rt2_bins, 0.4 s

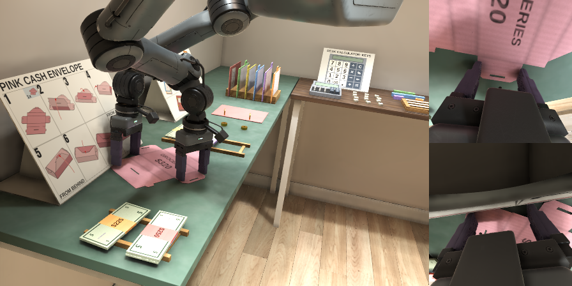R 511 33 17, -4 8 -100, 37 -93 -9, 94. L 315 -37 17, 0 0 -100, -15 -99 0, 68. Base. Camera -310 694 489, 56 -74 -37, -77 -63 9

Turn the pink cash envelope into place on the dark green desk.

0 128 128 127 128 128 128 1 129 128 125 128 128 129 1 128 128 128
